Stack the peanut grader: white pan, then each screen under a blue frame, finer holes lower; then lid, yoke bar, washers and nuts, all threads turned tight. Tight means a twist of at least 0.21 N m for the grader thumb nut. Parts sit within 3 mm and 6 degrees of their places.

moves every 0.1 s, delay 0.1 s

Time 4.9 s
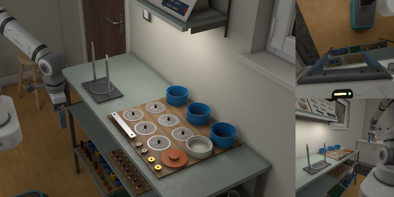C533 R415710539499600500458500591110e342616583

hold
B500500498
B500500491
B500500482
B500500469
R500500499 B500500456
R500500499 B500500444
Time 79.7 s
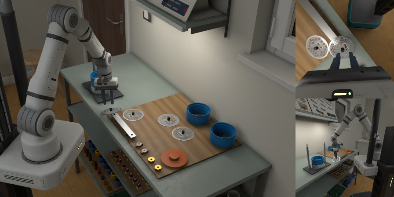C533 R451761640510598483401511507028e417632597

R505516493490501495500
R504517493495500498500
R503511495499500499500
hold
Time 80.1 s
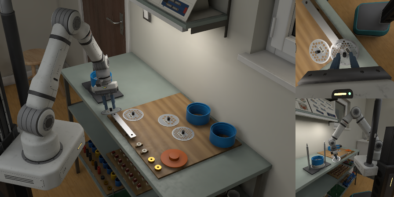C533 R453767637518594469402520505028e418638604

R500500500
R500500500500500500472
hold
hold
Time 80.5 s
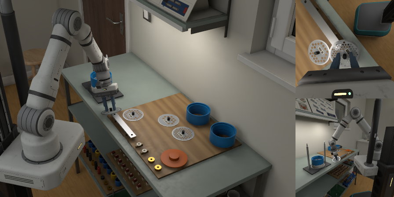C533 R453769637518593469402521505021e419639605

hold
hold
hold
R500499500
R499493500503500502500
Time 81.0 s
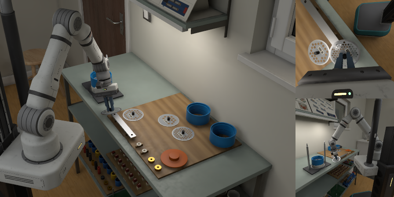C533 R453769637518593469402521505011e419639605

R499488501507500504500
R499486502511500506500
R498488503513500508500
R498489504514500509500
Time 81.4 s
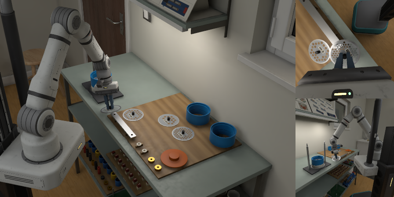C533 R453765637514596477401516506011e419635600

R498490504514500508500
R499491503512500507500
R499493502509500505500
R500496502505500503500
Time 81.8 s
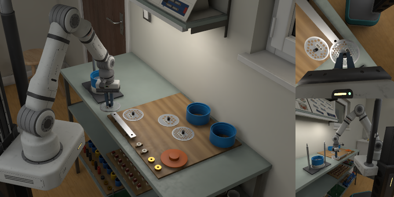C533 R452761639503600495400503508011e420630592

hold
R500500501
hold
hold
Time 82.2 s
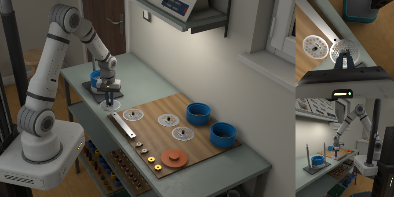C533 R452760639500600500400500508011e420629590

R490492506
R480483513
R468477521
R462476525
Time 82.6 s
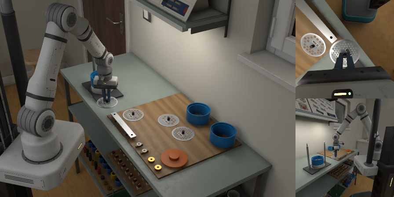C533 R447756642500600499400500508011e417628589

R459476528
R458477529501500501500
R460479532
R464481537
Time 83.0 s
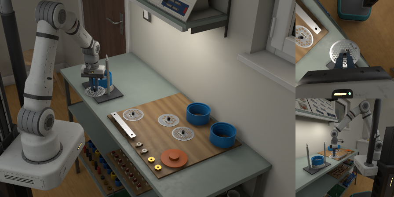C533 R431747653501600500400501508011e408625589

R472484544
R481487548
R495491549
R509494547
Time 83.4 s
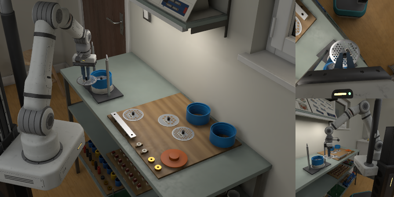C533 R420741671500600500400500508011e403628595

R524497544
R533500539
R534505531
R529509522
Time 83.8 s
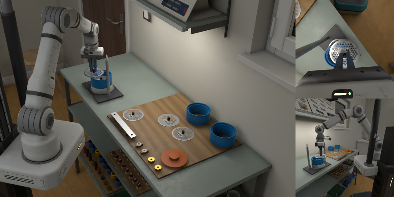C533 R430740688500600500400500509011e407637607

R518514512
R509518505
R502517501
R500513500
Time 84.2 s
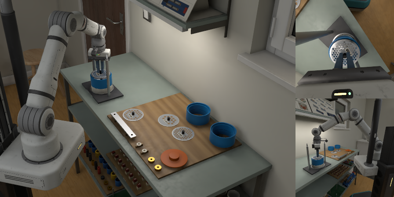C533 R436746693500600500400500508011e412644613

hold
R500502500
hold
hold
R500501500500500500517
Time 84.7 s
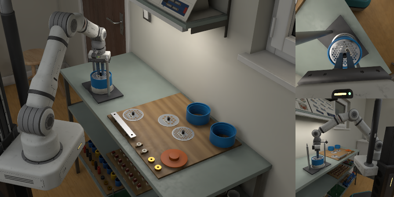C533 R436749693500600500400500508011e412645615

hold
hold
hold
hold
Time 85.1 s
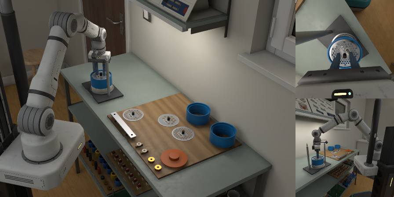C533 R436749693500600500400500508028e412645615

R500499500
R500493500
R499482499
R493476495
R481479487
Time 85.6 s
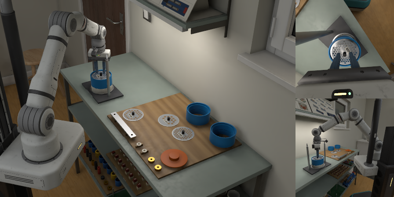C533 R436745693500600500400500508028e412644614

R470485477
R463489466
R468491457
R479494451
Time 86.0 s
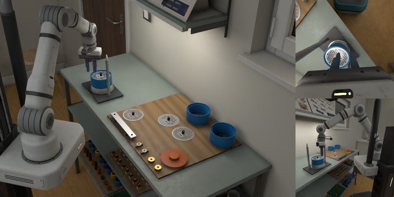C533 R423738680500600501400500508028e404632601

R495497448
R510500446
R525502450
R539503458
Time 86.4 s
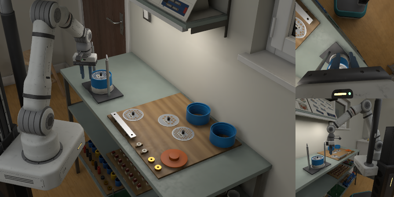C533 R425738659500600501400500508028e403624587

R549504469
R554504476
R557504480
R559504483
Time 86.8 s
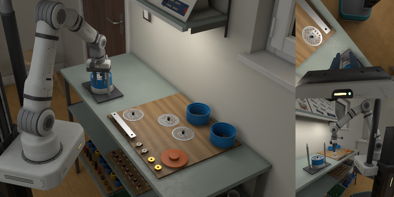C533 R443739649499600501400499508028e409623583

R560504485
R559504486
R559504486
R559504486
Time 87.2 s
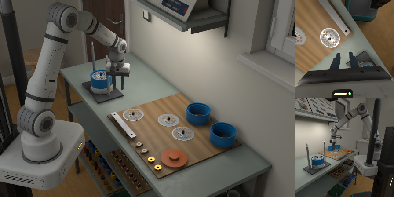C533 R469741642499600500400499508028e422627584

R560504486
R559504486
R559504486
R558504486
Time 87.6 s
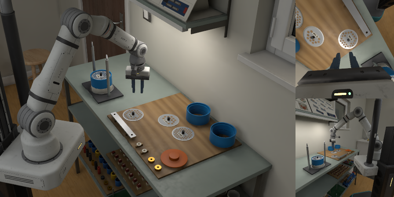C533 R490743637499600500400499508028e432631585

R559504486
R559504486
R559505486500500499500
R559506487
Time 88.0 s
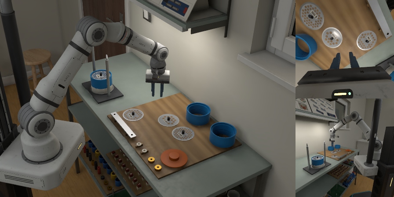C533 R514744632499600500400499508028e445640585

R558507487
R558507487
R552509488
R542510490
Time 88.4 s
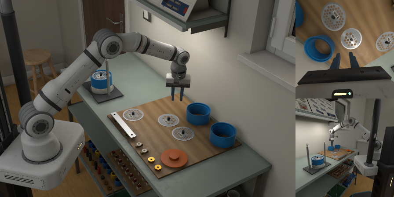C533 R537747627499600500400499508028e460652585

R527509493
R512504497
hold
hold
